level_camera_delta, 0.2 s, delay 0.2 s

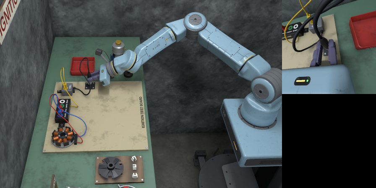R -183 926 1082, -91 41 -7, -7 1 100, 16. Camera 977, 3 69 73, 100 -4 0

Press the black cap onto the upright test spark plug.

R502498501500500500512
